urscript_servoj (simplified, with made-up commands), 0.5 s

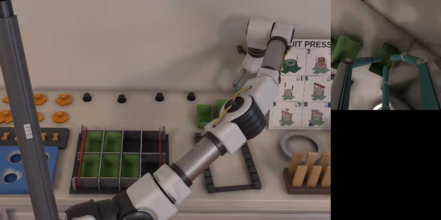R joints 8 119 -1 43 -58 94 -114, 533 -759 876, -1 -5 -100, -29 -95 5, 24, tips 0 -17 199, 17 9 199, -16 9 198. Torso joints 69. Base. Camera -563 -7 1980, 69 -27 -67, -34 -94 3
servoj([0.1327, 2.0835, -0.0252, 0.7508, -1.0192, 1.6474, -1.9841])
rq_move(220)
set_thumb([0.000, -0.017, 0.199])
set_index([0.017, 0.009, 0.199])
set_middle([-0.016, 0.009, 0.198])
set_torso([0.069])
set_base([0.000, 0.000, 0.0000])

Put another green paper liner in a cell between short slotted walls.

servoj([0.3201, 2.1770, -0.0450, 0.9110, -1.0292, 1.7563, -1.8494])
rq_move(206)
set_thumb([0.000, -0.023, 0.200])
set_index([0.020, 0.014, 0.200])
set_middle([-0.019, 0.013, 0.199])
set_base([0.000, 0.000, 0.0001])
